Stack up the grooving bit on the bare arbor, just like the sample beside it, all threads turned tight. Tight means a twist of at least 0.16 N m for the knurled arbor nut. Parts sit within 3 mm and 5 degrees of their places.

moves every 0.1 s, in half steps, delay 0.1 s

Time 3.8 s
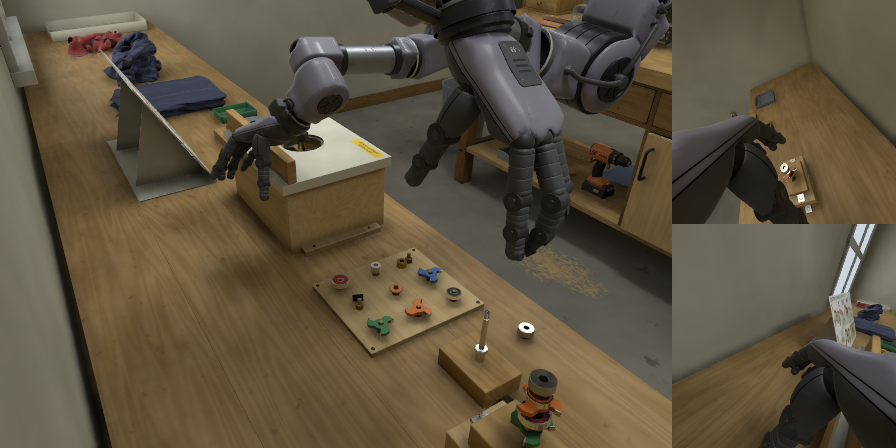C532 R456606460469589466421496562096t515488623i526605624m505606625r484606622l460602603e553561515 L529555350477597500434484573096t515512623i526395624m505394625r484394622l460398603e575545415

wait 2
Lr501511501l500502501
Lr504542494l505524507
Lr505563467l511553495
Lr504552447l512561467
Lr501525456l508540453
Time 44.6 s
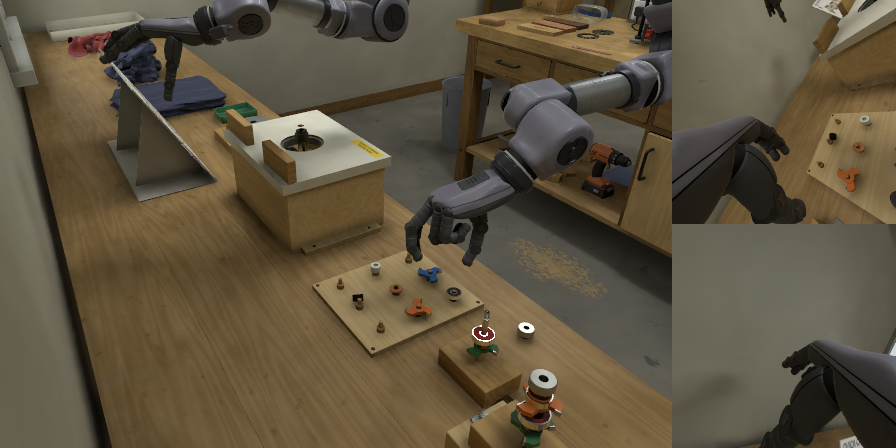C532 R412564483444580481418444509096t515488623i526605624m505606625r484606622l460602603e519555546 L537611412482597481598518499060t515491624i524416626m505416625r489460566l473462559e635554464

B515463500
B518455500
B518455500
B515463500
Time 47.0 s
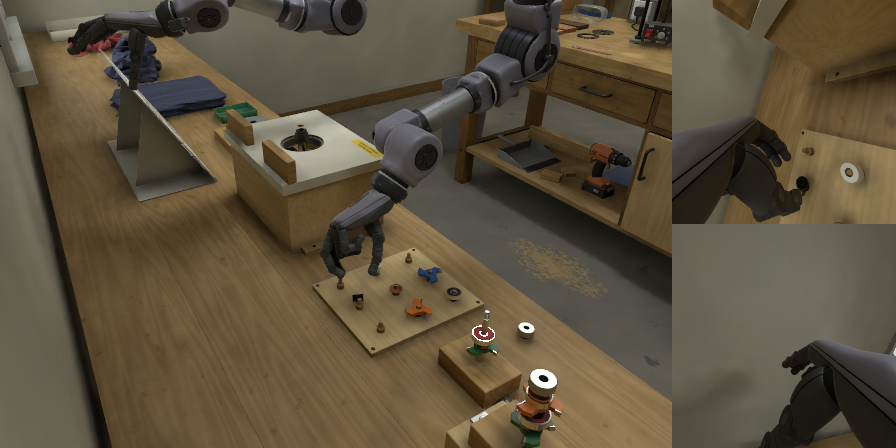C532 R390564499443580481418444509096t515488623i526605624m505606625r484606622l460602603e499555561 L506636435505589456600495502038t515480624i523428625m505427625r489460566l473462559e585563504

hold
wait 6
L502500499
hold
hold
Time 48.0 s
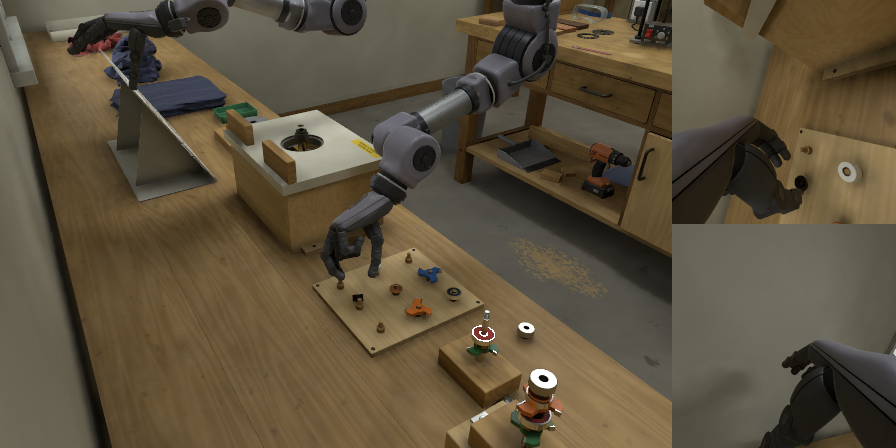C532 R390564499443580481418444509096t515488623i526605624m505606625r484606622l460602603e499555561 L506636435505589455600495502038t515480625i523426625m505427625r489460566l473462560e585563504

hold
L501512493t500495500i500503500m500503500
L502524487498500501500t500494500i500504500m500505500
L501528486t500494500i500504500
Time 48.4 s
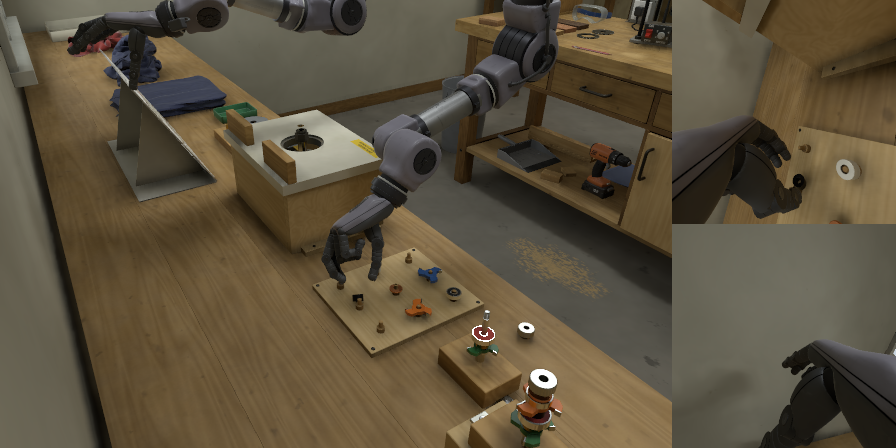C532 R390564499443580481418444509096t515488623i526605624m505606625r484606622l460602603e499555561 L506639434505589455600496502033t515476625i523428625m505429625r489460566l473462560e584563502

L502528487496502502500t500494500i500504500m500505500
L502524487t500495500i500504500m500505500
L501518490t500495500i500504500m500505500
L499510494t500495500i500505500m500505500
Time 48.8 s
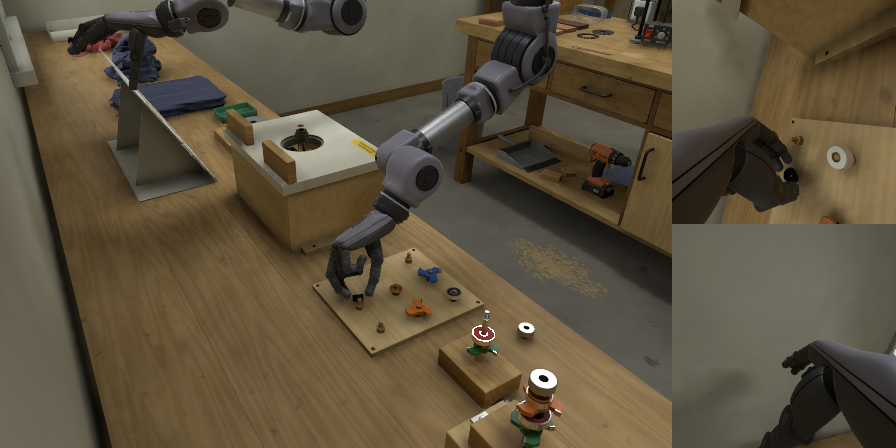C532 R390564499443580481418444509096t515488623i526605624m505606625r484606622l460602603e499555561 L507644431504588453600497501021t515470625i522433625m505435625r489460566l473462560e583563499

Lt500495500i500505500m500505500
Lt500495500i500505500m500505500
Lt500494500i500505500m500505500
Lt500499499i500499500m500505500
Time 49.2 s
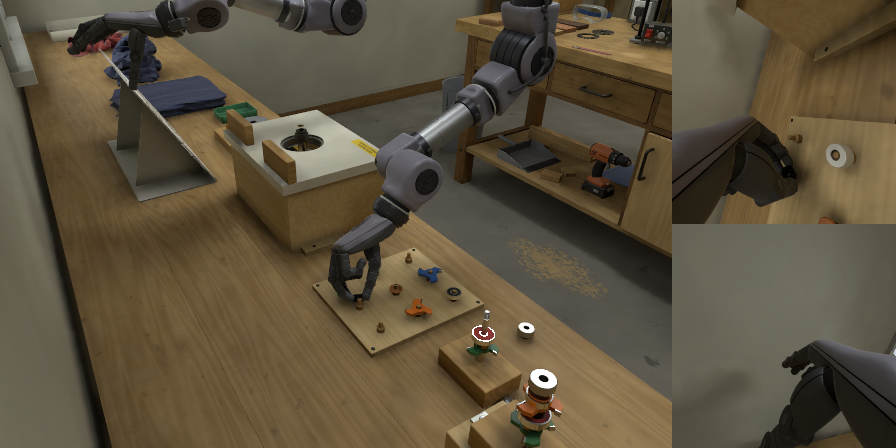C532 R390564499443580481418444509096t515488623i526605624m505606625r484606622l460602603e499555561 L506644431504588453600497501013t515466625i522437626m505441626r489460566l473462560e582563499

Lt500495498i500502499m500501499
Lt501491496i500504498m500502498r500500498l500500498
Lt501486496i499507498m500504497r500500497
Lt501490497m500504498l500500497
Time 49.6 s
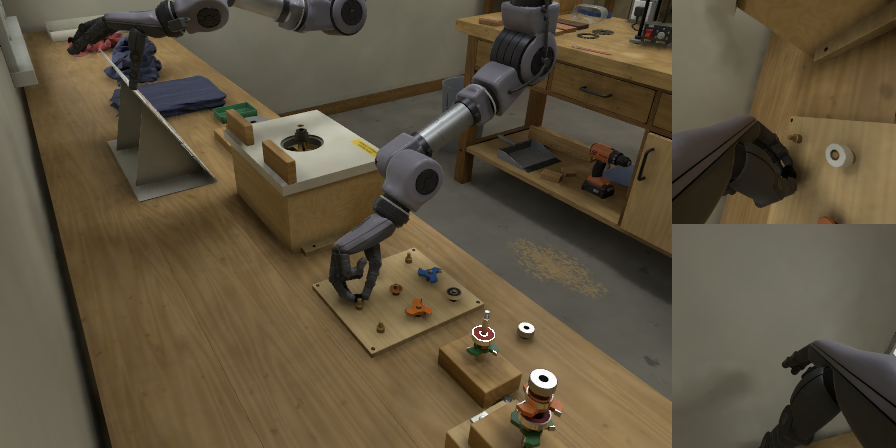C532 R390564499443580481418444509096t515488623i526605624m505606625r484606622l460602603e499555561 L507645431504588453600497501011t515465624i522437625m505441625r489460565l473462559e582563499

Lr500500497
L500498500r500500497l500500498
L500488504t501490497l500500498
L500476509503500501500m500505498r500500497l500500498
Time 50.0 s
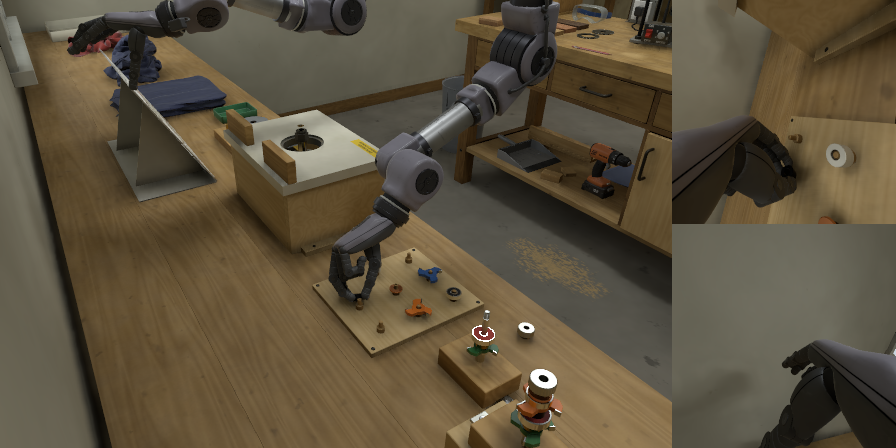C532 R390564499443580481418444509096t515488623i526605624m505606625r484606622l460602603e499555561 L507643431504588453600497501011t515465624i522437625m505441625r489460561l473462556e583563499

L503456510507498501500l500500498
L509434504514498501500r500499497l500500498
L525422479522500502500t501489497r500499497l500499498
L540418453526500502500t502487496i499508498l500499498
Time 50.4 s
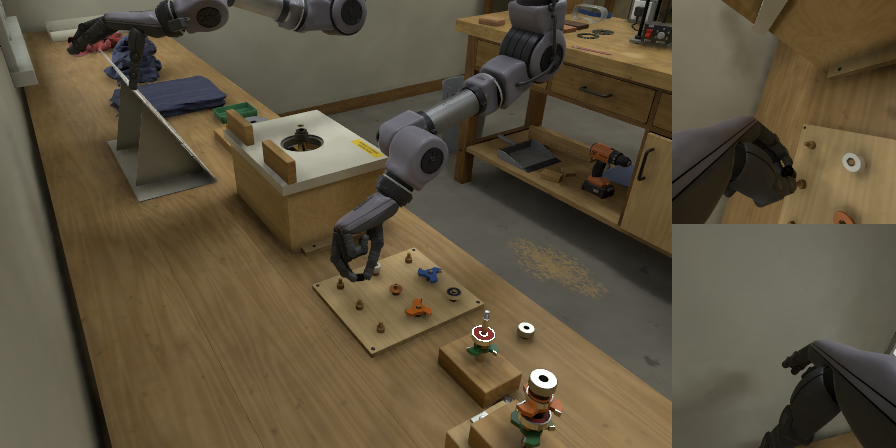C532 R390564500443580481418444509096t515488623i526605624m505606625r484606622l460602603e499555561 L509631432503592462600498502011t515465624i522437625m505441625r488459558l473462554e590563498

L552420436526500502500m500506498r500499498l500499498
L556430431529500503500
L563444427529502503500r500499499l500499499
L569456422529502503500
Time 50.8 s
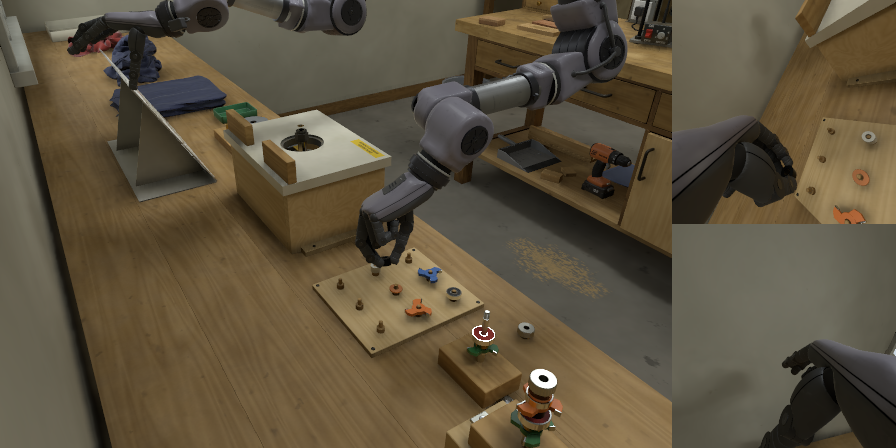C532 R390564499444580481418444509096t515488623i526605624m505606625r484606622l460602603e499555561 L521616418501598481600499501010t515465624i522437626m505441625r488458556l473461552e609555472

L575474421528500501500
L579488419528500501500
L581498419530500502500
L579502419529498503500
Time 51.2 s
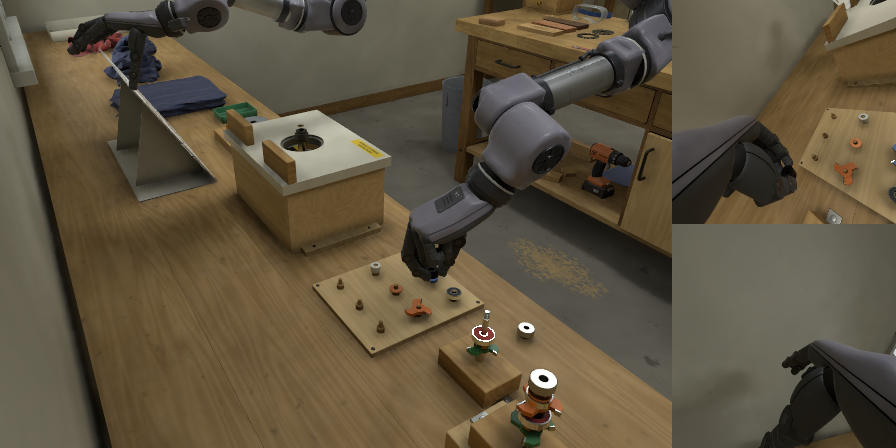C532 R390564499444580481418444509096t515488623i526605624m505606625r484606622l460602603e499555561 L538613402500600502600500500010t515465624i522437626m505442625r488458556l472460551e620535446

L567502430529498503500
L553502446529498503500
L532506467524500503500
L513512486517500502500
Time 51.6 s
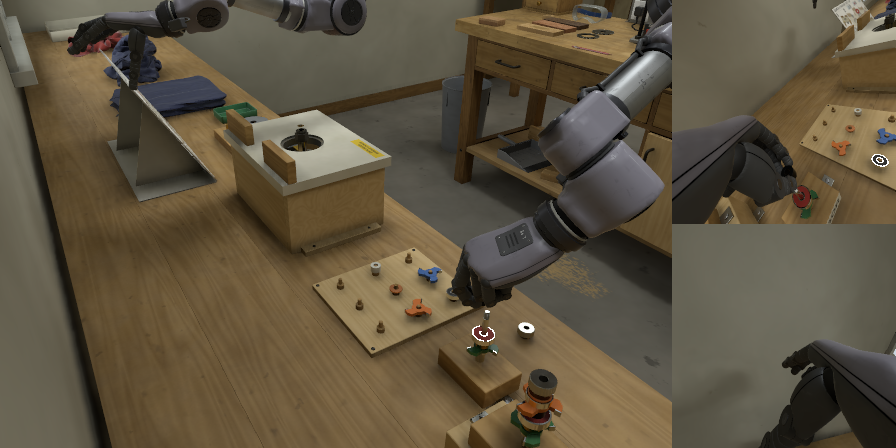C532 R390564499443580481418444509096t515488623i526605624m505606625r484606622l460602603e499555561 L550614390498598521600502501010t515465624i522437626m505442625r488458556l472460551e614529436

L504512498512500501500
L500504500
hold
hold
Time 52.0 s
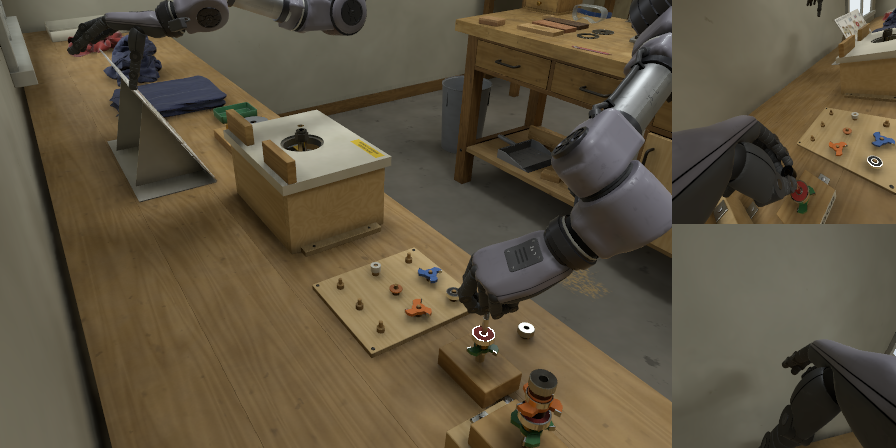C532 R390564499443580481418444509096t515488623i526605624m505606625r484606622l460602603e499555561 L550615390498596527600502501010t515465624i522437626m505442625r488458556l472460551e611531436

hold
L504504498
L506508499499500498500
L504510500
L501510502
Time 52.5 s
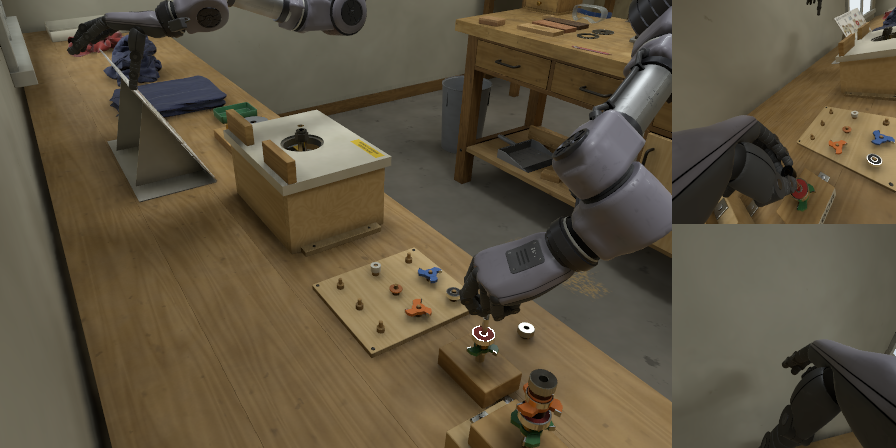C532 R390564499443580481418444509096t515488623i526605624m505606625r484606622l460602603e499555561 L551616389498597526600501501010t515465624i522437626m505442625r488458556l472460551e610532436

L500510500
L500510500t501488496r500499500l500499499
hold
hold
